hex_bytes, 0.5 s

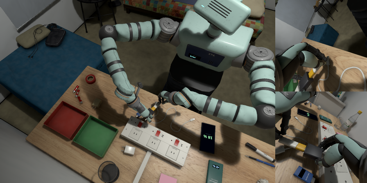R 46 817 345, 21 97 13, 60 -2 -80, 28, tips 6 20 104, 20 60 105, 4 61 106. L 137 823 420, -11 99 -8, 66 1 -75, 0, tips 12 -39 104, 20 -45 105, 9 -52 109. Camera 881, 0 86 51, 100 0 0

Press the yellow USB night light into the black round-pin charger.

800800800800800800D5780080080080080080080080080098C7FB7C6800800800FFF800800800800800800800800800
